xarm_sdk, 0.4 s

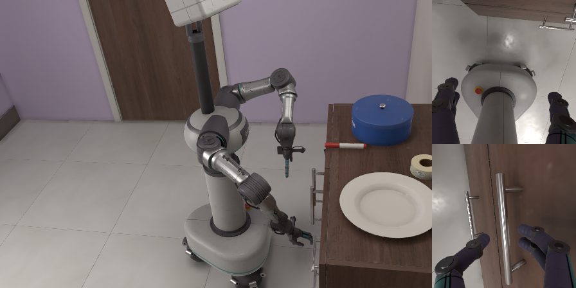R 359 -237 113, 57 18 -80, 82 0 58, 27, tips 0 -20 96, 8 19 97, -8 19 97. L 276 -7 290, 0 0 -100, 0 -100 0, 83, tips 0 50 96, 8 -49 97, -8 -49 97. Camera 469 -1485 1485, -25 78 -57, 97 22 -13
right.set_servo_cartesian([359.2, -237.1, 113.1, 144.5, -8.4, 96.0])
right.set_gripper_position(280)
right.move_thumb(0.0, -19.8, 95.8)
right.move_index(7.6, 19.0, 97.0)
right.move_middle(-7.6, 19.0, 97.0)
left.set_servo_cartesian([276.0, -6.6, 289.9, -180.0, 0.0, 0.0])
left.set_gripper_position(850)
left.move_thumb(0.0, 50.0, 96.0)
left.move_index(7.6, -49.3, 96.7)
left.move_middle(-7.6, -49.3, 96.7)

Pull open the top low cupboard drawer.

right.set_servo_cartesian([391.1, -225.2, 67.8, 144.4, -8.4, 96.0])
right.set_gripper_position(237)
right.move_thumb(0.0, -16.8, 95.8)
right.move_index(7.6, 15.5, 97.0)
right.move_middle(-7.6, 15.5, 97.0)
left.set_servo_cartesian([275.9, -6.7, 289.9, -180.0, 0.0, 0.0])
